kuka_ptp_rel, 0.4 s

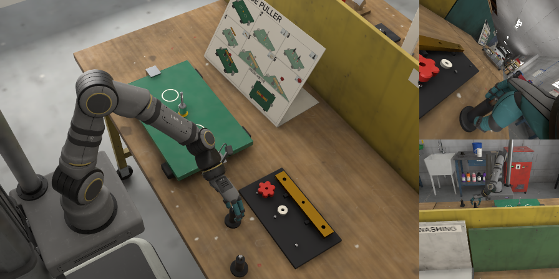R joints -26 20 -41 124 -61 45 124, 396 -222 53, 0 -28 -96, 2 -96 28, 41, tips 13 12 104, 18 66 105, 4 66 105. Torso joints 507. Base. Camera 30 -715 1176, 31 52 -79, 86 -51 0

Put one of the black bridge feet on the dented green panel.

PTP_REL {A1 0.03, A2 0.19, A3 0.05, A4 -0.02, A5 0.01, A6 -0.11, A7 0.14}
GRIP(40.2)
SET_thumb({thumb_x 0.2, thumb_y 1.2, thumb_z 0.0})
SET_index({index_x 0.0, index_y -1.5, index_z 0.0})
